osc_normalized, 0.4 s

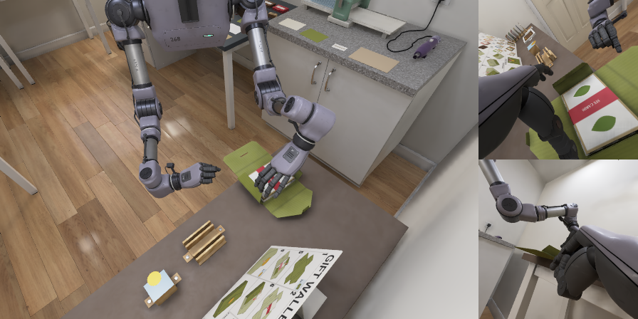R 479 14 -19, -12 90 -42, 21 44 88, 0, tips 21 44 81, 20 47 124, 5 43 74, -11 40 66, -27 38 60. L 610 205 77, -1 2 -100, -45 89 2, 96, tips 15 38 107, 29 -131 105, 5 -132 106, -19 -132 103, -44 -122 85. Base. Camera 1062 3 765, -62 10 -78, 18 98 -2

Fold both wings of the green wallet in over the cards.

[0.000, 0.000, 0.000, 0.000, 0.000, 0.000, 1.00, 0.000, 0.000, 0.000, 0.000, 0.000, 0.000, 0.000, 0.000, 0.000, 0.000, 0.000, 0.000, 0.000, 0.000, 0.000, -0.002, 0.001, -0.102, 0.000, -0.001, 0.046, -1.00, 0.000, 0.000, 0.000, 0.000, 0.000, 0.000, 0.000, 0.000, 0.000, 0.000, 0.000, 0.000, 0.000, 0.000, 0.000, 0.000, 0.000, 0.000]
